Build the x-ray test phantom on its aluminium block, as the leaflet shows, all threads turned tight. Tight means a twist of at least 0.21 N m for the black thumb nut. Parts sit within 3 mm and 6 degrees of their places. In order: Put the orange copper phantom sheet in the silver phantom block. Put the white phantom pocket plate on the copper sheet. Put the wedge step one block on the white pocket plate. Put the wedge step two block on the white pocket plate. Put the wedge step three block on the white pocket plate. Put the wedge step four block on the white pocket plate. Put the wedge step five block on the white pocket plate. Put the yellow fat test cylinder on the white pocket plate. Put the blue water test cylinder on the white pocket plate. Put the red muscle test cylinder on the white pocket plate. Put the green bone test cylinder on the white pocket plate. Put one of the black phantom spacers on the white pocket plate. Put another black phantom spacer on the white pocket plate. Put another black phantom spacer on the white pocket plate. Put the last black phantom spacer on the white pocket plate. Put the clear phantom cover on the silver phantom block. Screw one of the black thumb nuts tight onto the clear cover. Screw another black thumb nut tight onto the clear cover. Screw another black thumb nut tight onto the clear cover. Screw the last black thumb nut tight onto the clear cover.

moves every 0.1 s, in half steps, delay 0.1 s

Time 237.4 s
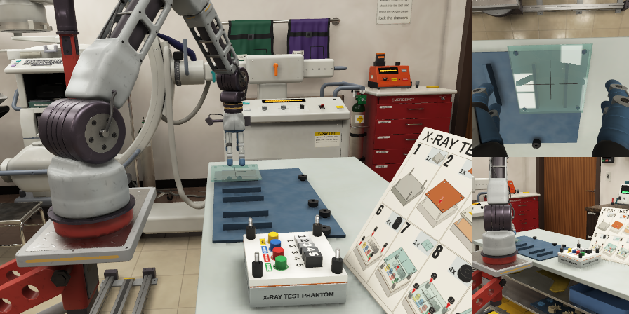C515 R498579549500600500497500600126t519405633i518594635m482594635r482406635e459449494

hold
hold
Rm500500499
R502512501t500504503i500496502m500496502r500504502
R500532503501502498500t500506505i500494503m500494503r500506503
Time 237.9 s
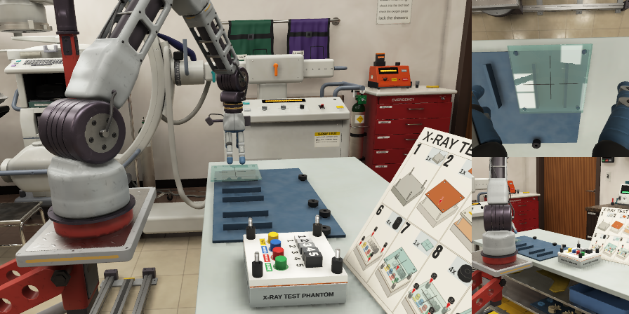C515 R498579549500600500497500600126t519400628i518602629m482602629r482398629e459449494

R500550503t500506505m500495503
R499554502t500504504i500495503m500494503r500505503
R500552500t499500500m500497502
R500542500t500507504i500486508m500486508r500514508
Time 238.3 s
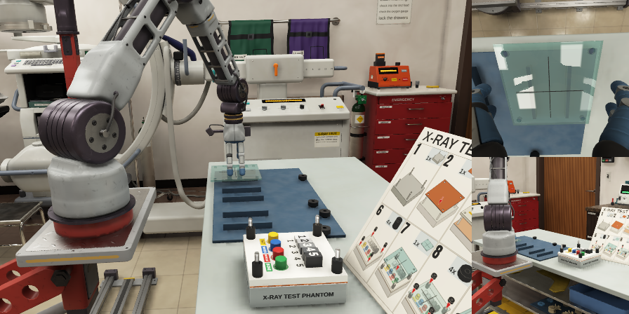C515 R498589549501600500498500600126t519407633i518595633m482594634r482405633e461453498

R500532500t500501501i500498501m500498501r500502501
R500522500t500506504i500491505m500490505r500509505
R500514500t500511506i500484507m500482508r500517508
R500508500t500520509i500469511m500468511r500532512
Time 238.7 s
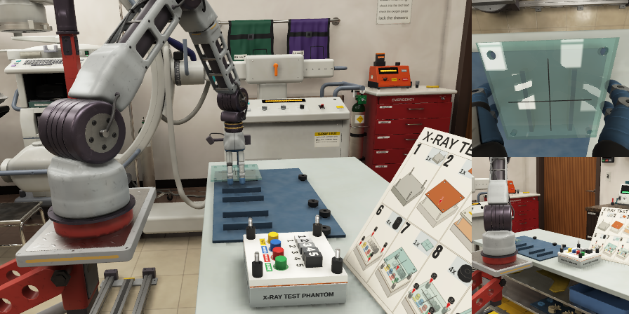C515 R498595549501600500497500600126t518411636i518588637m482588637r482410636e464457501

Rt500523509i500463511m500462511r500539512
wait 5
R501488496
R502470487
R507458458
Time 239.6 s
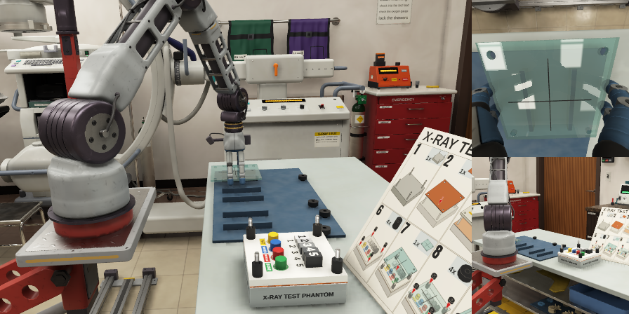C515 R498594549501600500497500600126t518413637i518585638m482585638r482413637e464457501

R512460427
R518468401
R519476390
R518482384
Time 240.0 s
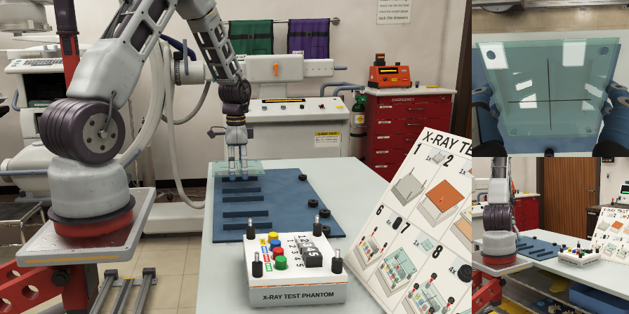C515 R500587536501600500497500600126t518413637i518585638m482585638r482413637e463449491

R518482384
R518482384
R518482384
R518484384
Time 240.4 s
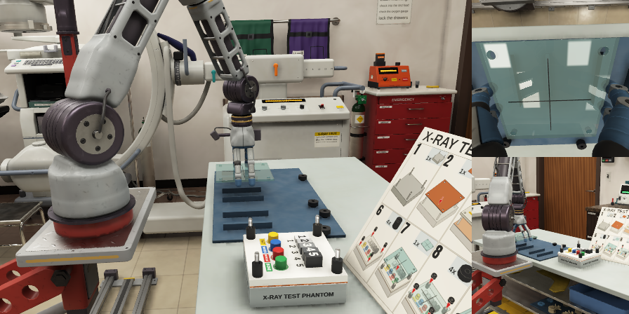C515 R504583512501600501497499600126t518413637i518585638m482585638r482413637e463442476

R520484385
R518484384
R518484384
R518484384
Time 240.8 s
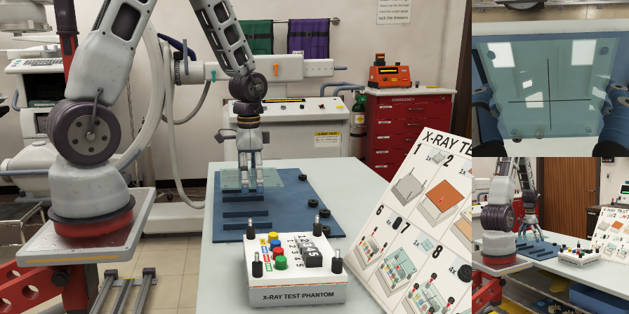C515 R507580488500600501497499600126t518413637i518585638m482585638r482413637e462437463

R520482385
R521482384t500521508r500538512
R521484384
R518486384
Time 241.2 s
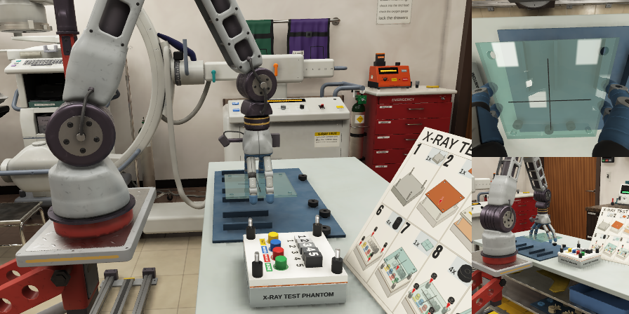C515 R511576464501600501497499600126t518413637i518585638m482585638r482413637e461434450

R518486384
R520488383
R522490382
R521494384497502500500
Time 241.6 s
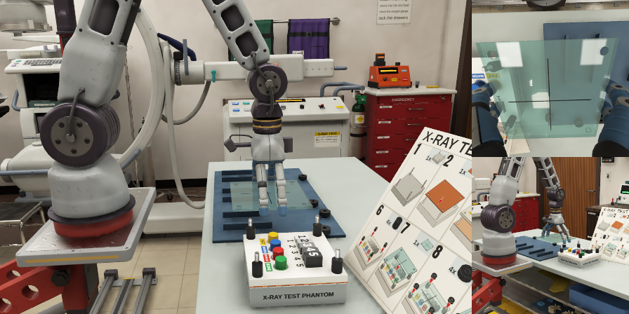C515 R514574441500600501497499600126t518413637i518585638m482585638r482413637e460433440

R521496384
R519500387
R519502394
R516506415
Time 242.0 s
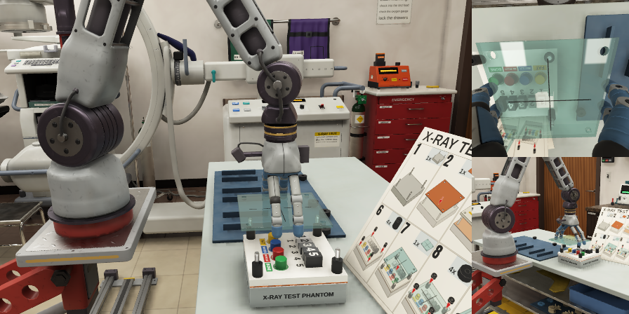C515 R518573420500600501498499600126t518413637i518585638m482585638r482413637e462435430

R512508440
R505506469
R503504490
hold
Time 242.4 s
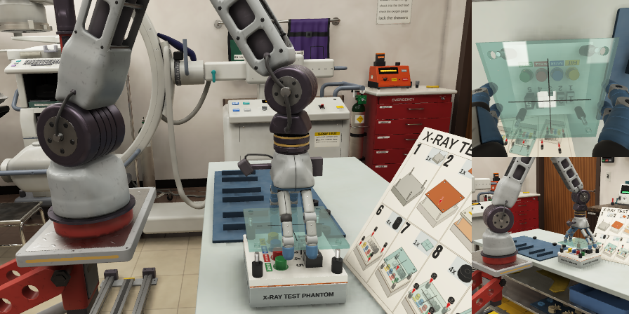C515 R520575404500600501498499600126t518413637i518585638m482585638r482413637e466437423

hold
R500498500
hold
Rt500520508m500463511r500539512
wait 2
R500500500
R499502502500500497500
R498506503
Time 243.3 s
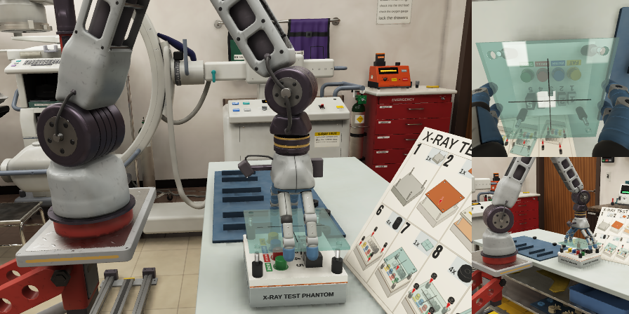C515 R520575404500600500498500600126t518413637i518585638m482585638r482413637e466437423

R498508503
R499510502
R500510500
R500510500
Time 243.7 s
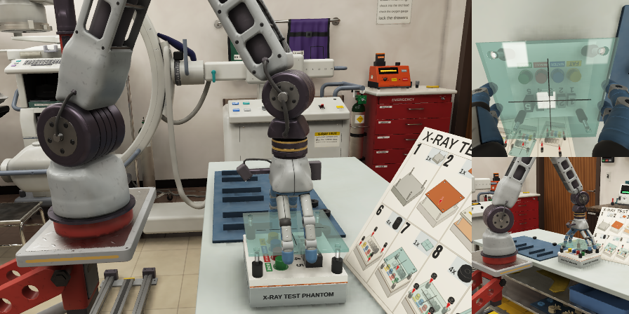C515 R520577404501600500498500600126t518413637i518585638m482585638r482413637e466438423

R500506500
hold
hold
R500506500
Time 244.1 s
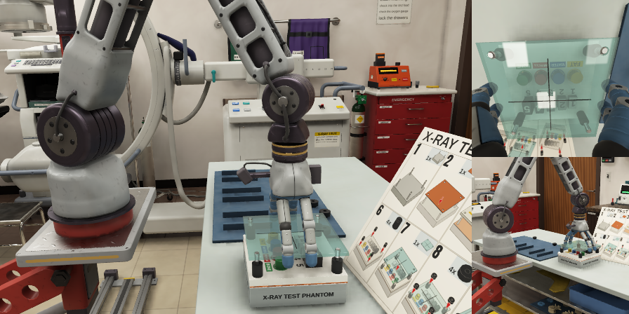C515 R520578404502600500498500600126t518413637i518585638m482585638r482413637e468438423

R500514500
R500514500
R500510500t500514506i500474509m500472509r500530510
R500506500t500505502i500491504m500491504r500510505
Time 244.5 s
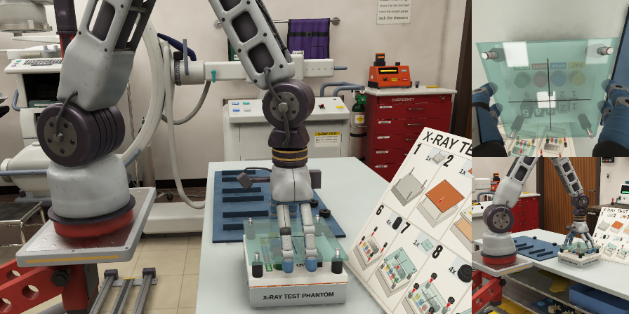C515 R520581404501600500498500600126t518413637i518585638m482585638r482413637e469439422

R500504500t500499500i500501500m500501500r500499500
hold
Rt500500499i500500499m500500499r500500499
Rt500500499i500500499m500500499r500500499
Rt500498498i500502499m500502499r500498499
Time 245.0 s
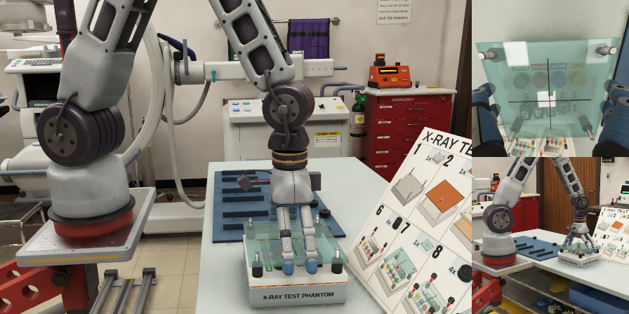C515 R520581404501600500498500600126t518411636i518588637m482588637r482410636e470440422

Rt500497498i500503499m500503499r500497499
hold
Rt500497499i500502499m500502499
Rt500498499i500503499m500503499r500499500
R500498500i500503498m500503498r500499499
R500478500t500499499r500499499
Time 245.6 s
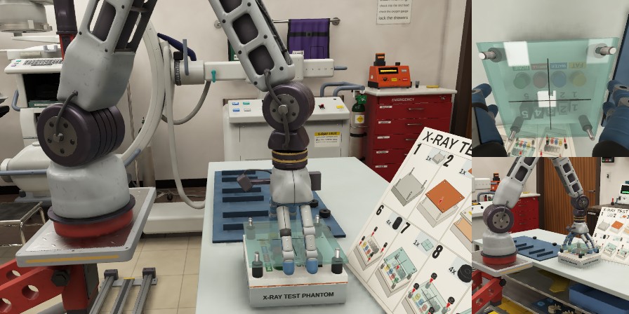C515 R520581404501600500498500600126t518407633i518592635m482592635r482407634e470439422

R500458500i500502499m500501499
R500450500
R500460500
R500470500
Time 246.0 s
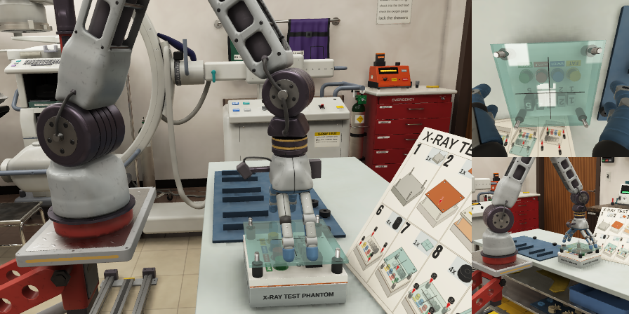C515 R520575404502600500498500600126t518406632i518595633m482593634r482406634e465437424

R500480500m500501499
R500484500
R500486500
Rm500502499
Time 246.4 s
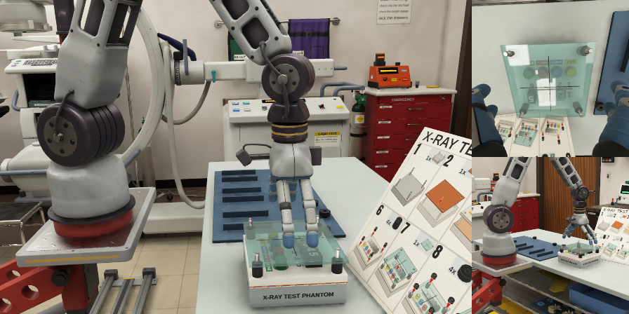C515 R520570404502600500498500600126t518406632i518595633m482593634r482406634e461435425

hold
hold
hold
Rt500503503i500497502m500497502r500502502
Rt500509508i500490507m500491507r500508507
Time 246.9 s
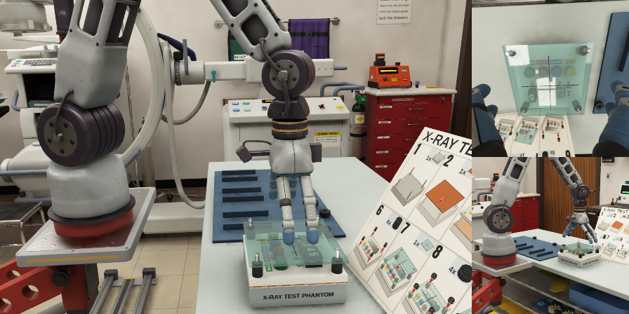C515 R520569404501600500498500600126t518406632i518595633m482595633r482406634e460434425

Rt500516512i500484511m500484511r500516511
Rt500516511i500482511m500483511r500517511
Rt500511506m500487507r500513507
hold
